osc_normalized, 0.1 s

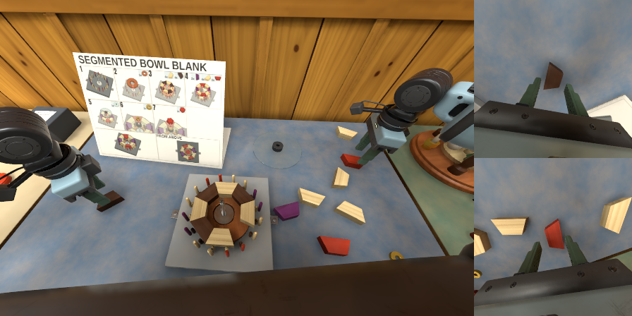R 500 -404 57, 1 0 -100, 93 -36 0, 47. L 424 331 55, 1 1 -100, 84 54 1, 47. Base. Head -4 53. Camera 206 -5 457, 60 -4 -80, -7 -100 0

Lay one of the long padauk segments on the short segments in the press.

[0.000, 0.000, 0.000, 0.000, 0.000, 0.000, 0.14, -0.005, 0.013, -0.057, -0.014, 0.001, -0.012, 0.15, 0.000, 0.000, 0.000, 0.000, 0.000]
